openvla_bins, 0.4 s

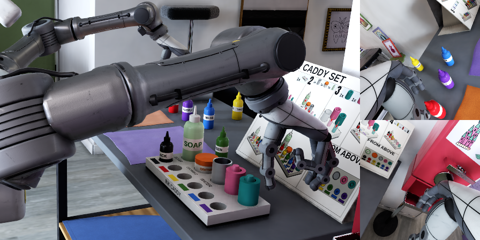R 179 96 849, -6 95 31, 98 0 20, 56, tips 13 15 134, 25 86 135, 7 87 135, -11 44 71. L -16 -136 1753, -5 95 30, -99 -10 13, 42, tips 14 -21 134, 25 -80 136, 7 -80 135, -11 -44 71. Base. Camera 525, 6 -95 -31

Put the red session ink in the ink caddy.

128 128 128 128 128 128 138 128 128 128 128 128 128 128 128 128 128 128 128 126 146 135 128 128 128 104 128 128 128 128 128 128 128 128 128 128 128 128 128 128 128
